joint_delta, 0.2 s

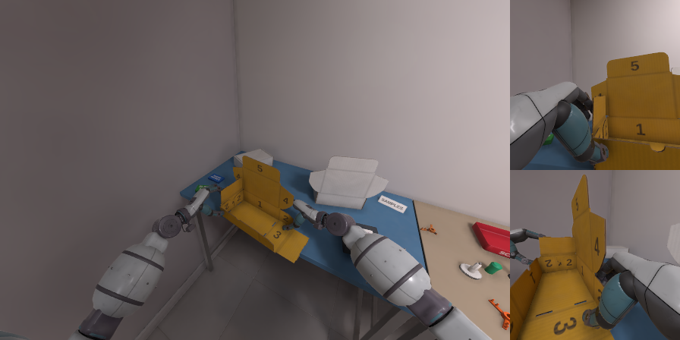R joints 49 32 -52 90 79 -30 2, 720 41 916, -2 65 -76, 83 44 35, 60, tips 24 19 153, 29 100 155, 6 99 155. L joints 9 29 6 106 70 -25 -9, 691 329 977, 62 -52 -59, -75 -16 -65, 71, tips 22 -10 153, 29 -103 155, 6 -100 155. Torso joints 547. Base. Head 15 33. Camera 140 23 1547, 81 22 -54, 26 -97 0

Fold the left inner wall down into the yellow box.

R495497500493514508469507t488492499i501498499m500500500 L501504488489540536448483t500494500i500502500m500501500 T499 B500500500
